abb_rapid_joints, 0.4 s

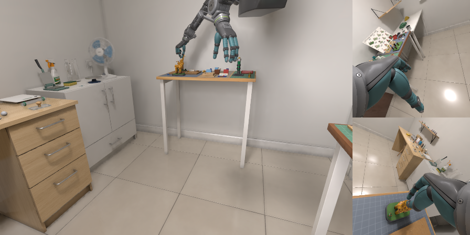R joints -35 111 -17 93 9 21 77, 429 -536 985, 0 0 -100, 86 50 0, 0, tips 15 37 124, 21 54 125, 6 43 74, -10 40 66. L joints -46 104 7 140 -124 90 -6, 272 409 1017, 7 -4 -100, 27 -96 6, 96, tips 15 12 123, 21 -106 124, 4 -106 125, -13 -107 122. Torso joints 507. Base. Camera 443 1232 1063, 3 -94 -34, -100 -1 -3
T_ROB_R: MoveAbsJ [-35.4,111.3,-17.4,93.5,9.1,21.0,77.0], vmax, fine, tool0;
T_ROB_R: g_MoveTo 0.0;
T_ROB_R: Set_thumb [15.1,37.4,123.8];
T_ROB_R: Set_index [21.1,54.4,125.2];
T_ROB_R: Set_middle [5.7,43.1,74.0];
T_ROB_R: Set_ring [-9.7,40.0,65.9];
T_ROB_L: MoveAbsJ [-45.9,104.5,7.2,139.9,-124.0,90.4,-6.2], vmax, fine, tool0;
T_ROB_L: g_MoveTo 96.0;
T_ROB_L: Set_thumb [15.0,12.0,123.1];
T_ROB_L: Set_index [21.1,-105.6,124.2];
T_ROB_L: Set_middle [4.0,-106.2,125.3];
T_ROB_L: Set_ring [-12.6,-106.9,121.5];
Set_torso [506.7];
Set_base [0.0,0.0,0.0];

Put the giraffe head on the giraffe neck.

T_ROB_R: MoveAbsJ [-17.8,111.3,-34.0,103.4,13.3,6.6,75.5], vmax, fine, tool0;
T_ROB_R: g_MoveTo 16.7;
T_ROB_R: Set_thumb [15.1,24.5,123.9];
T_ROB_R: Set_index [16.1,68.9,125.2];
T_ROB_R: Set_middle [5.7,43.2,74.1];
T_ROB_R: Set_ring [-9.7,40.0,66.0];
T_ROB_L: MoveAbsJ [-45.7,104.3,6.9,139.9,-124.1,90.5,-6.3], vmax, fine, tool0;
Set_base [0.0,0.1,0.0];
